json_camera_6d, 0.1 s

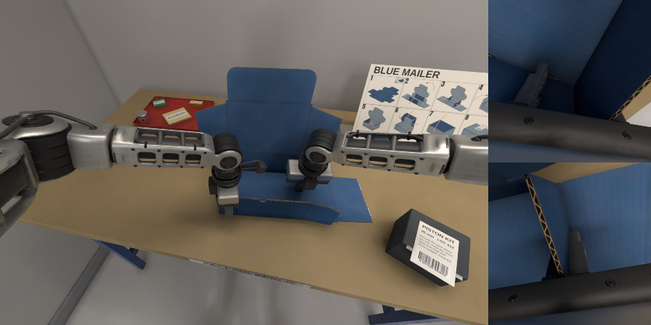R 171 77 608, 1 54 84, 100 4 -4, 3. L -44 119 558, -3 68 73, 11 73 -67, 54. Base. Head 0 49. Camera 523, 0 -66 -75
{"right": {"position": [0.171, 0.077, 0.608], "rotation": [0.057, -0.842, 0.536, 0.998, 0.044, -0.037], "gripper": 0.003}, "left": {"position": [-0.044, 0.119, 0.558], "rotation": [0.994, -0.055, 0.096, 0.106, 0.730, -0.675], "gripper": 0.054}, "base": [0.000, 0.000, 0.000], "head": [-0.001, 0.851]}

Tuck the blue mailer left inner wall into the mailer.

{"right": {"position": [0.174, 0.079, 0.611], "rotation": [0.059, -0.840, 0.539, 0.998, 0.043, -0.042], "gripper": 0.004}, "left": {"position": [-0.045, 0.130, 0.572], "rotation": [0.992, -0.060, 0.107, 0.117, 0.726, -0.678], "gripper": 0.054}, "base": [0.000, 0.000, 0.000], "head": [0.000, 0.850]}
